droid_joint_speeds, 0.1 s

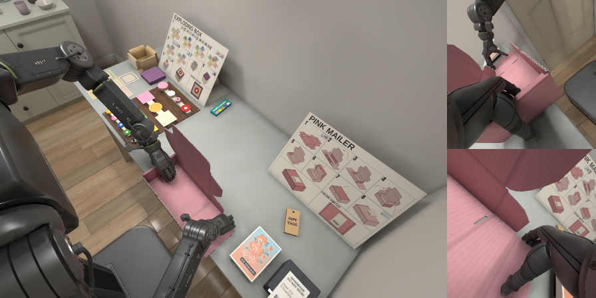R joints -12 30 -21 108 4 -55 34, 393 -221 14, -5 1 -100, 100 -1 -5, 81, tips 13 -11 103, 18 89 104, 3 90 105, -10 90 102, -23 87 86. L joints 66 38 -121 95 -81 17 129, 365 88 23, -2 0 -100, 1 100 0, 72, tips 13 4 104, 17 -79 107, 3 -83 105, -10 -83 102, -23 -81 89. Torso joints 861. Base. Camera 218 -381 858, 41 39 -82, 74 -67 5

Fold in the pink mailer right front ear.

[-0.03, 0.01, 0.01, 0.02, -0.01, 0.01, 0.01, 0.00, 0.000, 0.000, 0.000, 0.000, 0.000, 0.000, 0.000, 0.000, 0.000, 0.000, 0.000, 0.000, 0.000, 0.000, 0.000, 0.03, 0.01, -0.06, 0.05, -0.08, -0.05, 0.10, 0.10, 0.000, 0.000, 0.000, 0.000, 0.000, 0.000, 0.000, 0.000, 0.000, 0.000, 0.000, 0.000, 0.000, 0.000, 0.000, 0.000, 0.000, 0.000, 0.00]
